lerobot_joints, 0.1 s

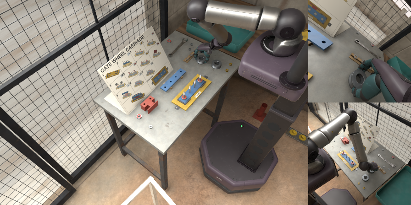R joints -19 90 -35 109 -21 -59 47, 455 -89 819, 0 0 -100, 100 0 0, 46, tips 15 17 124, 24 78 125, 6 79 126, -10 40 61, -21 40 55. Torso joints 883. Base. Camera -75 898 1883, 42 -42 -81, -76 -65 -6
{"j1.pos": -18.5, "j2.pos": 90.5, "j3.pos": -35.0, "j4.pos": 109.5, "j5.pos": -20.7, "j6.pos": -58.8, "j7.pos": 46.9, "grip.pos": 48, "thumb_x.pos": 15.2, "thumb_y.pos": 17.0, "thumb_z.pos": 124.0, "index_x.pos": 24.5, "index_y.pos": 77.7, "index_z.pos": 125.2, "middle_x.pos": 6.3, "middle_y.pos": 79.1, "middle_z.pos": 125.6, "ring_x.pos": -9.9, "ring_y.pos": 40.0, "ring_z.pos": 60.8, "little_x.pos": -20.9, "little_y.pos": 40.1, "little_z.pos": 54.8, "t1.pos": 883.4, "forward.pos": 0.0, "left.pos": 0.0, "turn_left.pos": 0.0}

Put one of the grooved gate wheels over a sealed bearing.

{"j1.pos": -20.4, "j2.pos": 87.7, "j3.pos": -36.2, "j4.pos": 112.8, "j5.pos": -21.8, "j6.pos": -59.1, "j7.pos": 48.0, "grip.pos": 33, "thumb_x.pos": 17.9, "thumb_y.pos": 44.0, "thumb_z.pos": 117.5, "index_x.pos": 22.8, "index_y.pos": 61.5, "index_z.pos": 122.3, "middle_x.pos": 5.8, "middle_y.pos": 63.1, "middle_z.pos": 121.2, "ring_x.pos": -9.9, "ring_y.pos": 40.5, "ring_z.pos": 58.7, "little_x.pos": -20.9, "little_y.pos": 40.0, "little_z.pos": 53.0, "t1.pos": 884.6, "forward.pos": 0.2, "left.pos": 0.2, "turn_left.pos": 0.0}
